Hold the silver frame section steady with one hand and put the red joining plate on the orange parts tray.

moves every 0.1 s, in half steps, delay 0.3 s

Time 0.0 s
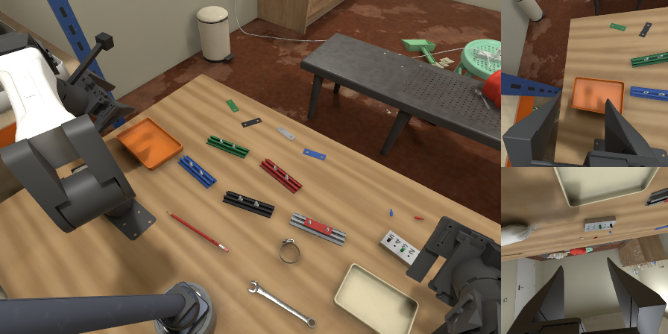C552 R574617287542566563415503553075 L421605384519581555568530433075

hold
R496500507500490500500 L513500501500512502500
R486502518500476500500 L529502501501530506500
R475504531498456500500 L551504498505554511500
R467504541498440500461 L570504493510574516500
R458504547498430500500 L580502491514586517500
R452508549498426500500 L584500490519590518500
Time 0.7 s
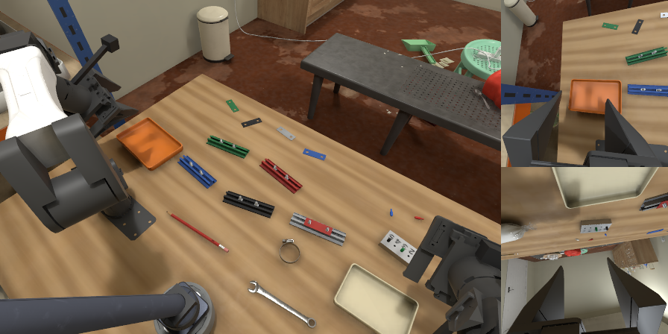C552 R572618289534566567410503543075 L425606384524582552558531424075

R451512545498424500500 L581500487521590518500
R451518543498426500500 L582504482522592515500
R452522540498426500500 L581508476524592515500
R452524540496426501500 L579508469526592512500
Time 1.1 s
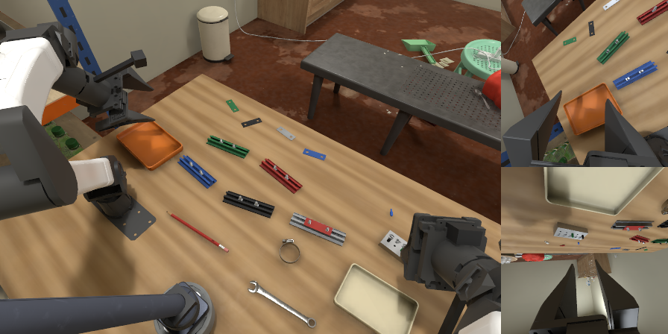C552 R564620298501568574400503498036 L441608381542582540503542409075

R456524538496426501500 L578506465529590509500
R457528535498426500500 L580508464531592509500
R462530532499432502500 L579512460534592506500
R466530529499438502500 L579514454536592506500
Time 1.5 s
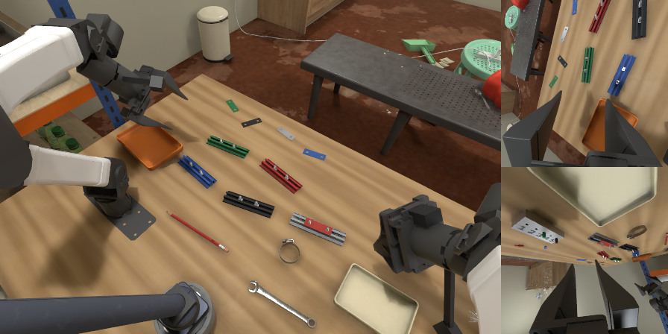C552 R555625305465569563413502450036 L456610375554582521447552433075

R475526523499450502500 L580518450537592501500
R483520516498462500500 L585520451539592499461
R491514513498476500500 L587526450542592496500
L588528446543592492500
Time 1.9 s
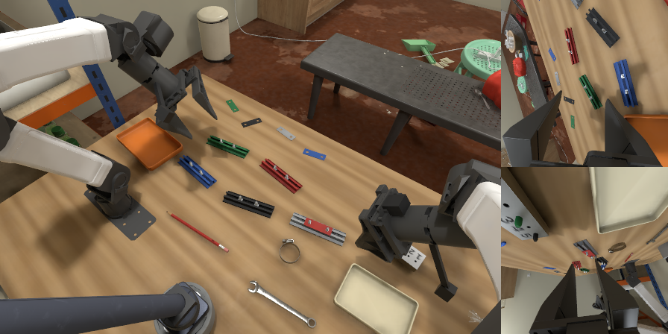C552 R548631311440570538447501415036 L474614364559581501419559498075

L590530439545592489500
L597534433546592487500
L600534428545590483500
L598534427544586479500
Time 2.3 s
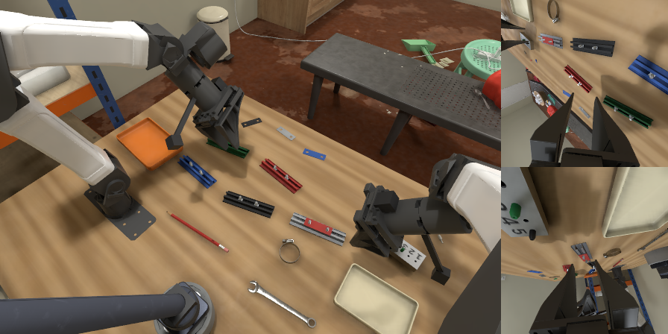C552 R547633312436570532455500411036 L491620353558580486441554560036

L591532424544580477500
L588534423543576475500
L581532427541568476500
L571530435538558476500
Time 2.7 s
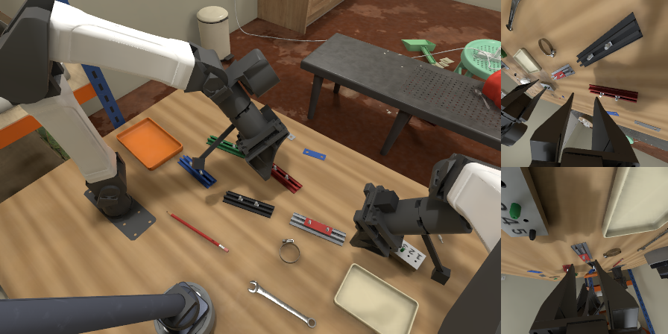C552 R547633312436570532455500411036 L509627339557578476494534594036

L559522447530544478500
L547516458520532483500
L534508471514520488500
L521502487507510494500
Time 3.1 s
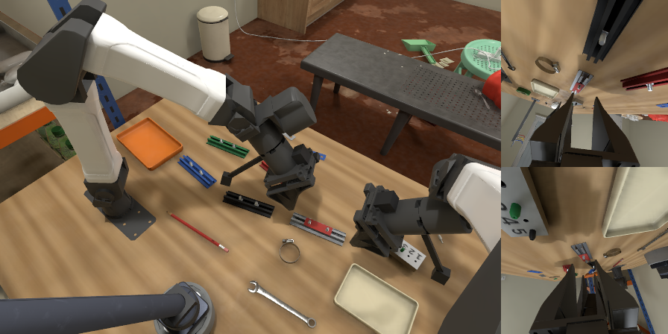C552 R547633312436570532455500411036 L522633326558576472536507593036

hold
hold
R499502502500498500500 L508502498
R490508509502496501500 L517508494
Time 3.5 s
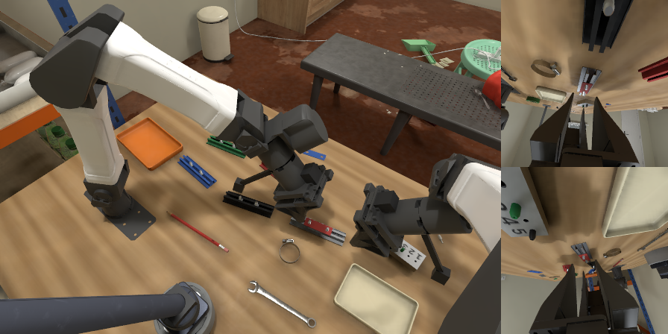C552 R547633312436570532455500411036 L525634323559575470544501590036

R481516515503494503500 L524516490
R477530514504494507500 L528524489
R476538510502494508500 L524528490
R481538507 L521528493
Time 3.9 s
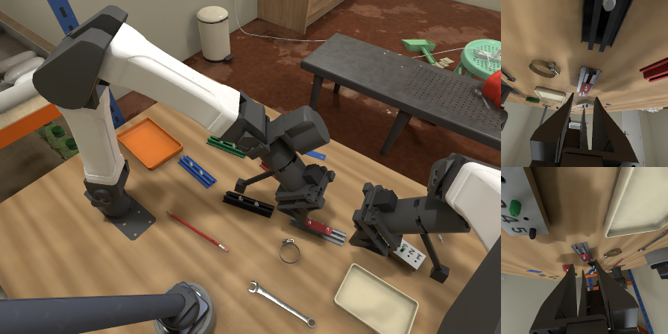C552 R546633314436570532456501410036 L527635322559575470544501590036

R485532506501496504500 L517524494
R490526502 L514518497
R494520499 L508514498
hold
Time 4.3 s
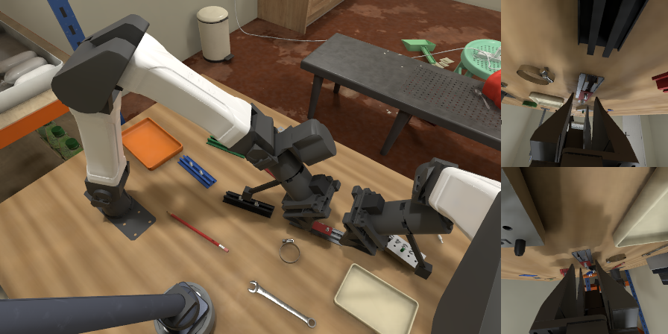C552 R543639316433568531459502409036 L530640321559575470545501590036

R493508498
L502508500
hold
R496504499500500502477 L501506498500500502494
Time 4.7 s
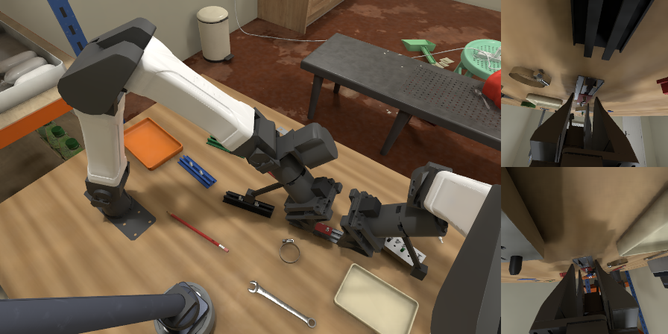C552 R543642316433567531460502409036 L531641320560575470545500590036

L502502500500500500500
L504498499
R494502499 L503498497500502500485
hold
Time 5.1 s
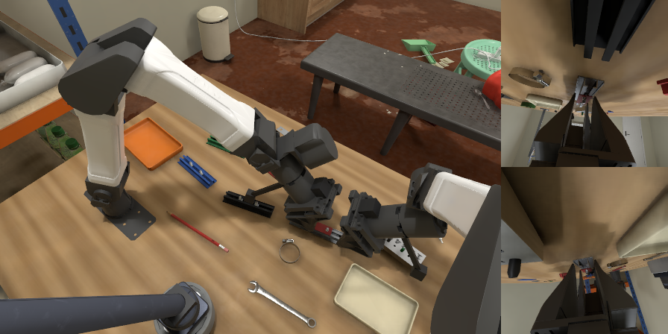C552 R543642316433567531459502409031 L531642321559575470545500590030

hold
hold
hold
L504498499500500498490
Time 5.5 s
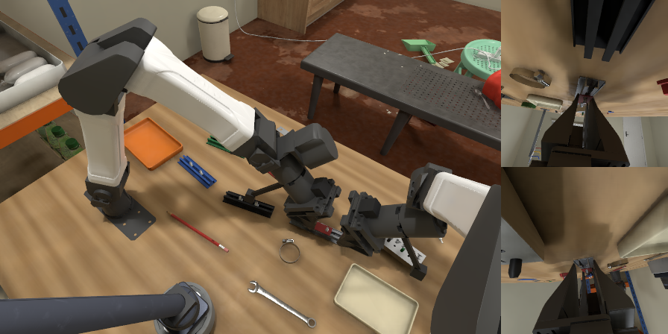C552 R543642316433567531460502409030 L531641321559575470545500589020

hold
hold
hold
L505492497
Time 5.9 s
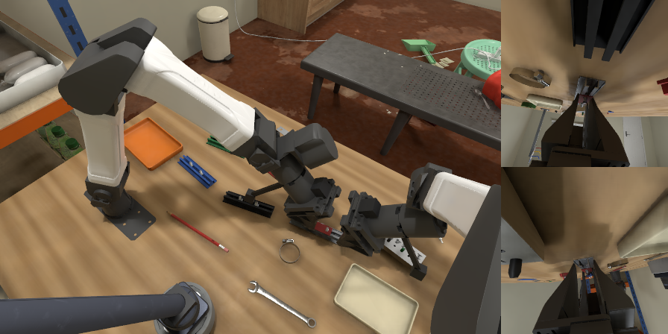C552 R543642316433567531460502409030 L531641321560575470545500589019

L507482496501500498500
L508472498501500496500
L508462498
L505454497
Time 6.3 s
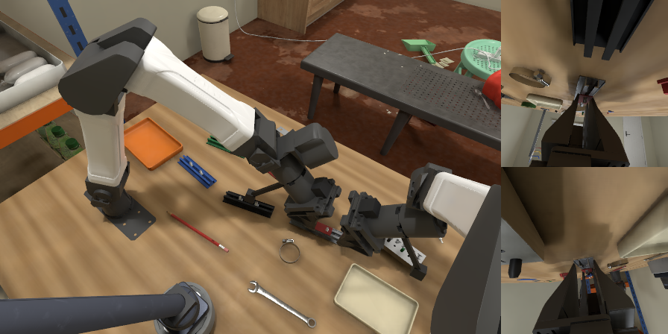C552 R543642316433567531460502409030 L531641320559575470545500589019

L505452497
L506456499
L504460499
L503470497
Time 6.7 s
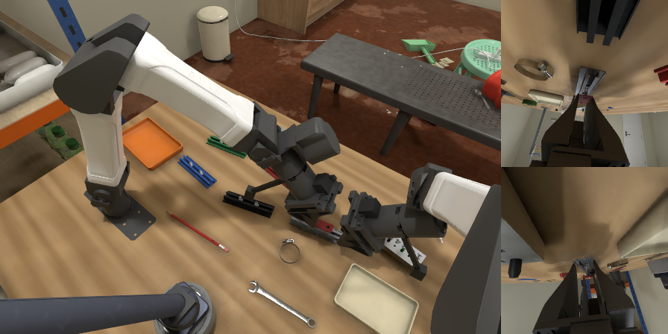C552 R543642316433567531460502409030 L531637320559575470545500589019

hold
L504484499
hold
R495502497499500502518 L500482500499498496500
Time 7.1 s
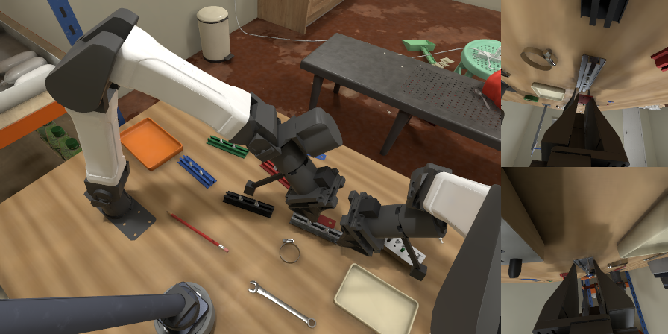C552 R543642316433567531460502409030 L531633320560574470545500589019

L484472512499484496500
L461462524499468496500
L430460542500448498500
R494498499 L408464555500434500500
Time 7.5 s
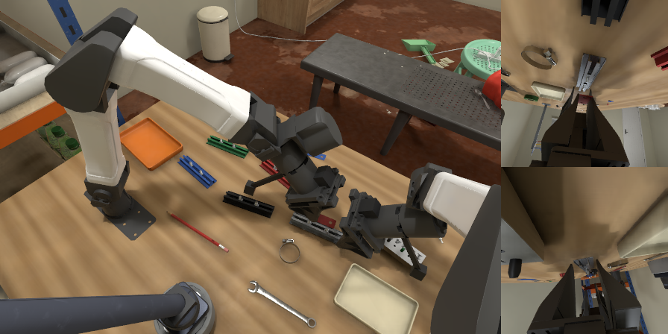C552 R543642316433567531459502409048 L531632321561574471543500590019

R497480503502500501500 L395472567500426500500
R501456506504500499500 L392480572499424502500
R512428505 L388488572499426502500
R523412501506498499527 L387490577499424502500
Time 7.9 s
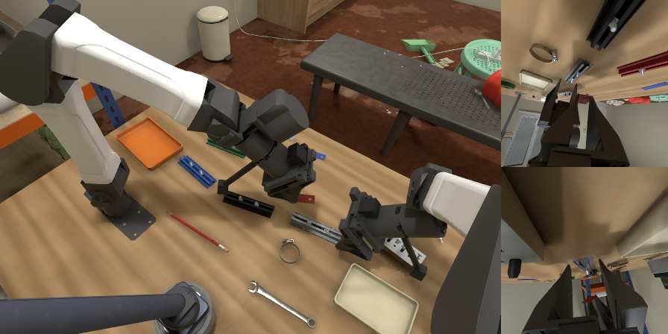C552 R543642316433567531459502409048 L517624330568573495508500600019

R538416489 L383494576499424502500
R549426480 L378498573499424502500
R546444478 L376506567499426502500
R537460483 L378512565499424502500
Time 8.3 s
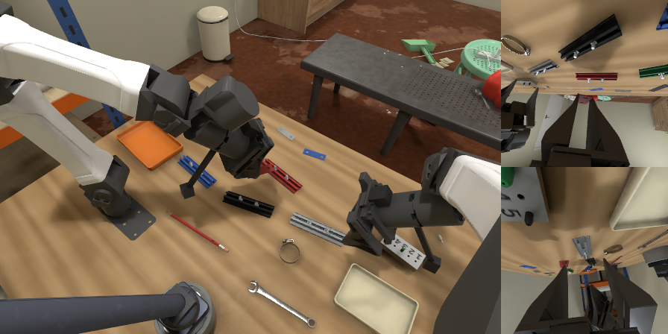C552 R545630316433567531460503408073 L497621344562573528458501591019

R524480488 L380516566499422502500
R513494495 L384518565500424502500
L384522565500426502500
L382524564499424502500
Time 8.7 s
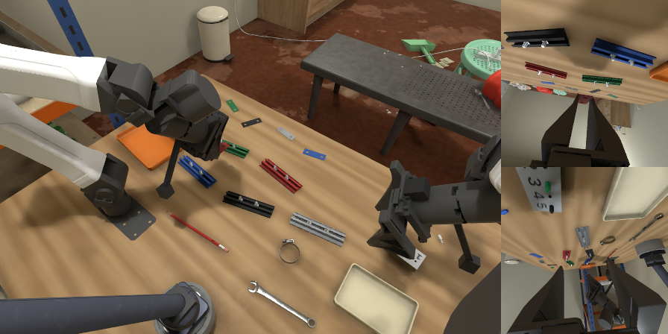C552 R553620312433566533460504408075 L473622357540574554418502558019

L382530564499424502500
L383534559499426502500
L393534551499434502500
L411530542499444502500
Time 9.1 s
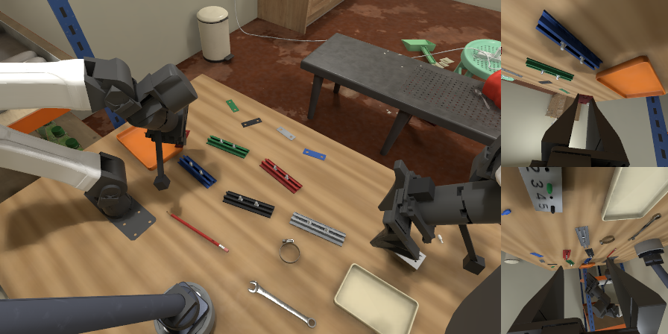C552 R553619311433566533460504408075 L449626372503575566400502503019

L432526533498456500500
L452522522498468500500
L474516510498482500500
hold
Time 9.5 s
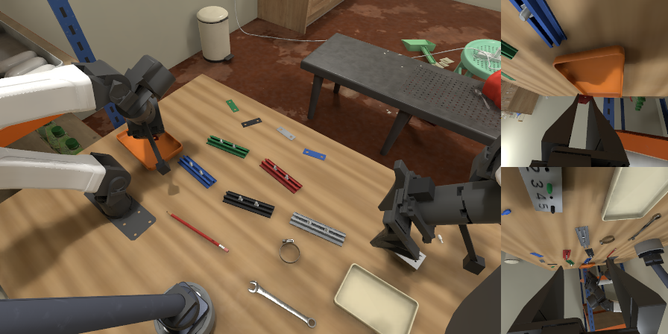C552 R553619311433566533460504408075 L431631381477575562407501464019

L496506499
hold
hold
L496522501500500500500
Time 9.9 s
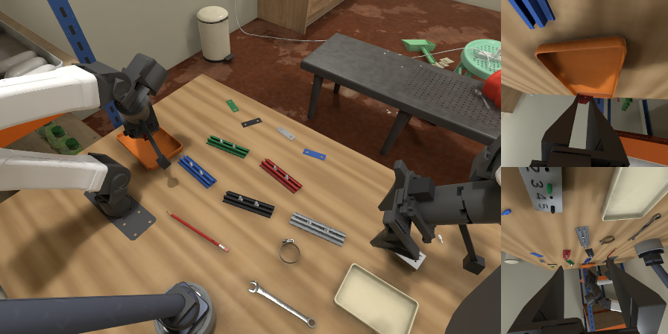C552 R553619311433566533460504408075 L427633382472575560410500457019

L493540504500500502500
L492546502501500504500
L496538501
L496526501
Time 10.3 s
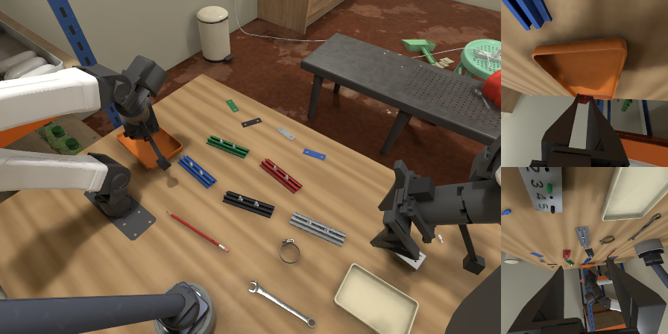C552 R553619311433566533460504408075 L426636383471575560410499457019

L498518499
L498512499
hold
hold
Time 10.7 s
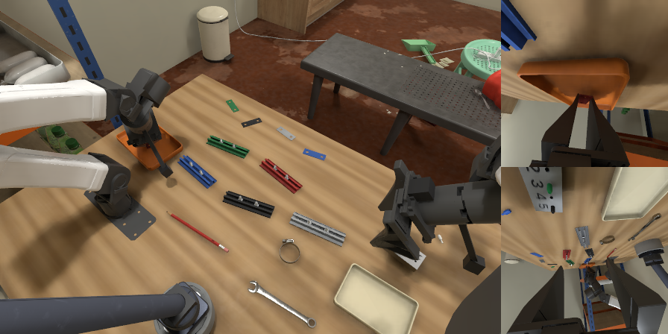C552 R553619311433566533460504408075 L426641383471574560410499457019

hold
L498504500500500502510
L498504500500500502508
hold
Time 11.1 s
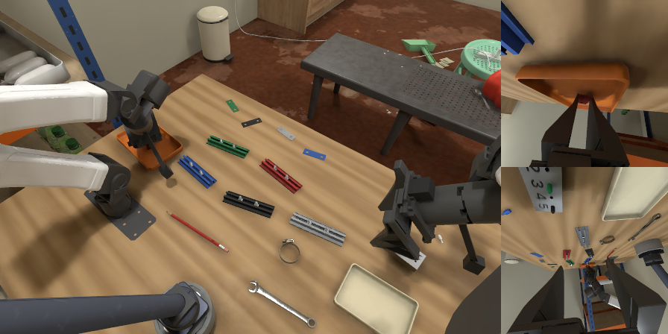C552 R553619311433566533460504408075 L426642383471574560410499457019

hold
L498494500
L502476501504500499500
L504448501
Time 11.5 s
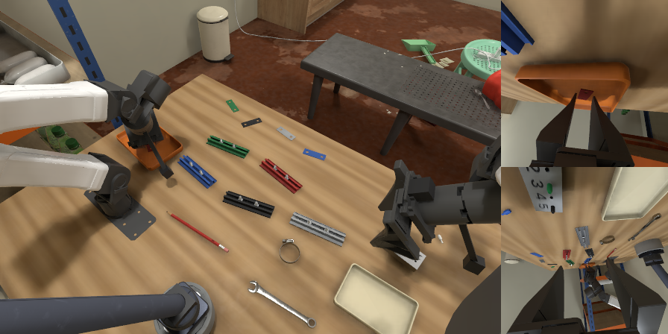C552 R553619311433566533460504408075 L426642383471574560410499457027

L506422501
L510410491506498499540
L516412473504498499540
L518426463502500500540
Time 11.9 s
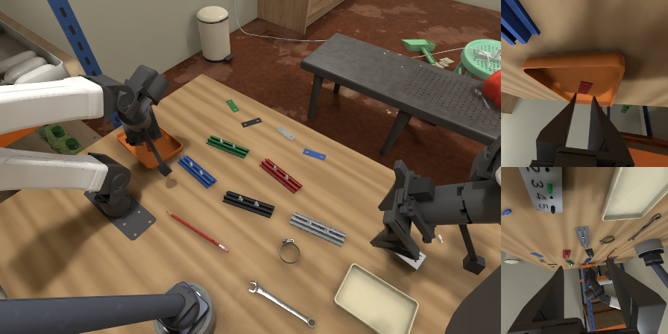C552 R553619311433566533460504408075 L427636382471574560410499457027

L515444461502500500520
L510464473
L505480488
hold
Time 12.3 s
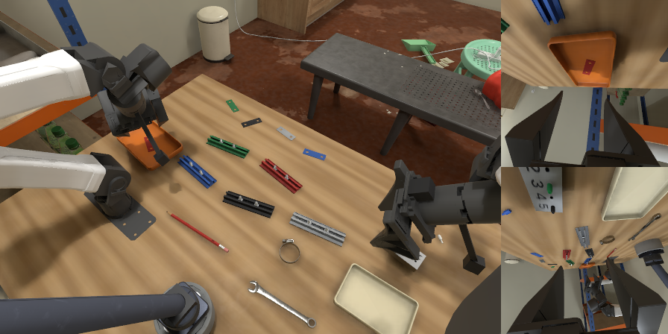C552 R553619311433566533460504408075 L430622377472574561410501457075

hold
hold
hold
hold
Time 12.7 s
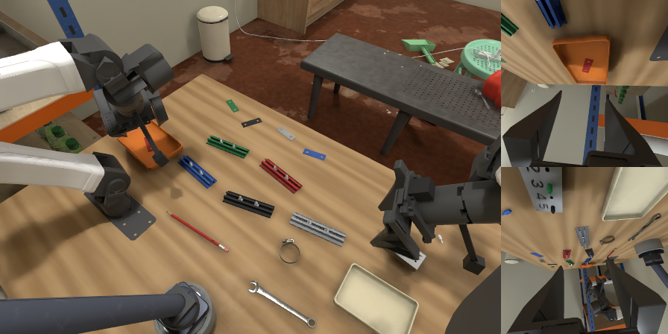C552 R553619311433566533460504408075 L431619374472574561410501457075

hold
hold
hold
hold
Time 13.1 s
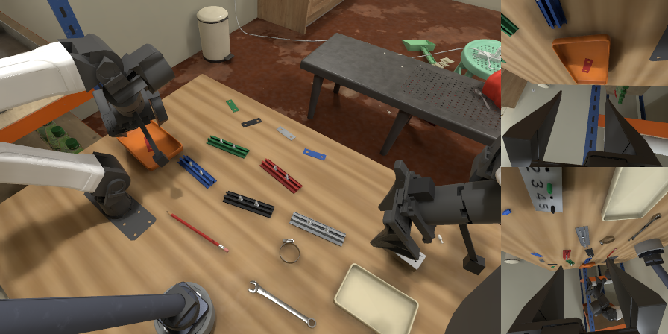C552 R553619311433566533460504408075 L431619374472574561410501457075

hold
hold
hold
hold
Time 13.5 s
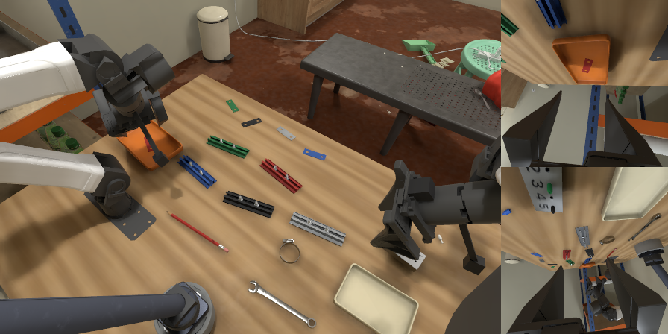C552 R553619311433566533460504408075 L431619374472574561410501457075

hold
hold
hold
hold
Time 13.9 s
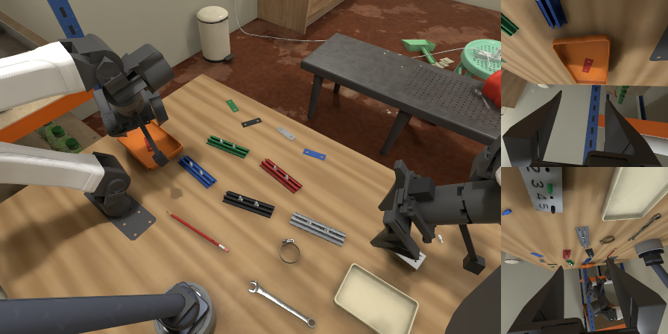C552 R553619311433566533460504408075 L431619374472574561410501457075

hold
hold
hold
hold
hold
hold
hold
hold
hold
hold
hold
hold
hold
hold
hold
hold
hold
hold
hold
hold
hold
hold
hold
hold
hold
hold
hold
hold
hold
hold
hold
hold
hold
L499494502
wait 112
done
